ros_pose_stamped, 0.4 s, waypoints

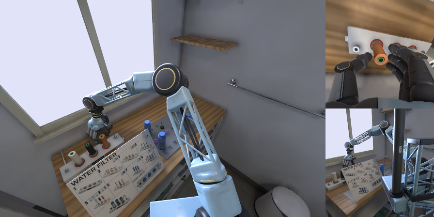R 580 548 960, -11 11 -99, -73 66 16, 44, tips 0 -34 176, 30 31 178, 0 34 179, -30 32 178. Base. Camera 25 195 1637, 76 -8 -64, -10 -99 0
pose: {position: {x: 0.5796, y: 0.5475, z: 0.9603}, orientation: {x: 0.403, y: -0.912, z: -0.074, w: 0.027}}
gripper: {position: 0.0443}
thumb: {thumb_x: 0.0000, thumb_y: -0.0339, thumb_z: 0.1761}
index: {index_x: 0.0303, index_y: 0.0314, index_z: 0.1780}
middle: {middle_x: 0.0000, middle_y: 0.0337, middle_z: 0.1785}
ring: {ring_x: -0.0303, ring_y: 0.0316, ring_z: 0.1780}
base: {forward: 0.0000, left: 0.0000, turn_left: 0.000}

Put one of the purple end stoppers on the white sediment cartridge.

pose: {position: {x: 0.5798, y: 0.5478, z: 0.9681}, orientation: {x: 0.403, y: -0.912, z: -0.074, w: 0.027}}
gripper: {position: 0.0466}
thumb: {thumb_x: 0.0000, thumb_y: -0.0354, thumb_z: 0.1760}
index: {index_x: 0.0303, index_y: 0.0328, index_z: 0.1779}
middle: {middle_x: 0.0000, middle_y: 0.0346, middle_z: 0.1784}
ring: {ring_x: -0.0303, ring_y: 0.0329, ring_z: 0.1779}
base: {forward: 0.0003, left: 0.0000, turn_left: 0.000}
